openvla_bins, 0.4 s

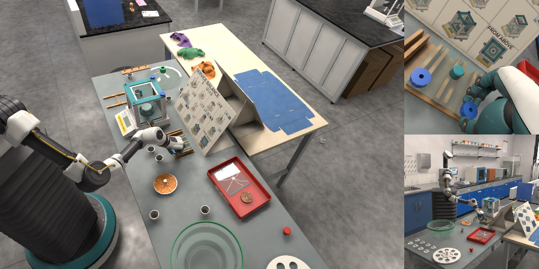R -139 87 1321, -6 64 77, 89 -31 33, 19, tips 15 31 124, 24 64 125, 7 65 125, -10 40 62, -21 40 55. Base. Camera 1123, 6 -64 -76

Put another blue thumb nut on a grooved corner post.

129 123 122 128 128 128 10 129 129 128 128 128 128 128 128 128 128 128 126 128 129 126 128 128 128
